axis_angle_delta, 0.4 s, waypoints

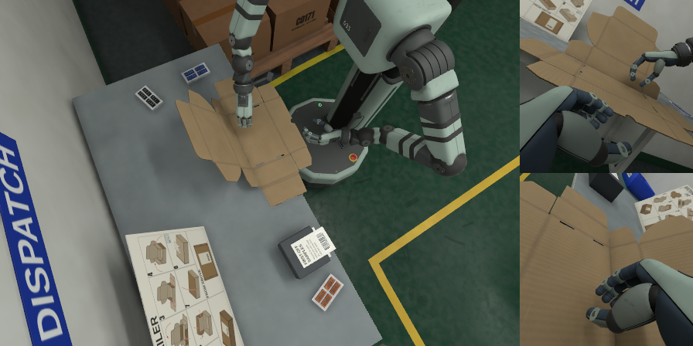R 480 10 45, -7 8 -99, 52 85 3, 17, tips 12 24 104, 18 54 106, 4 54 106, -10 55 102. L 277 107 4, 33 -93 -18, -94 -33 -2, 39, tips 13 -14 104, 18 -66 105, 4 -66 105, -10 -66 102. Base. Camera 691 459 977, -16 -26 -95, -89 45 3

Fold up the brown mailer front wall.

right position: -0.1 1.9 -3.0; rotation: -0.56 -0.48 0.67 8.3; gripper: 1.7; thumb: 0.0 0.0 0.0; index: 0.0 0.0 0.0; middle: 0.0 0.0 0.0; ring: 0.0 0.0 0.0
left position: 2.4 -0.9 -2.9; rotation: -0.98 -0.05 -0.21 2.4; gripper: 4.0; thumb: 0.0 0.1 0.0; index: 0.0 -0.1 0.0; middle: 0.0 0.0 0.0; ring: 0.0 0.0 0.0
base: 0.0 0.0 0.0
